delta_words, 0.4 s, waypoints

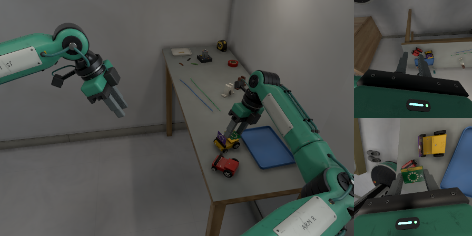R 209 604 675, -30 95 -4, 81 28 52, 51. L -143 420 561, 42 91 3, 6 -6 100, 26. Camera 734, 1 63 78, 100 -2 0

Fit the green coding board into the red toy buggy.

R left 89 up 24 near 49 tipnear 12 cw 27 tipleft 9 close 10 L right 54 down 42 away 4 tipnear 16 ccw 28 tipright 12
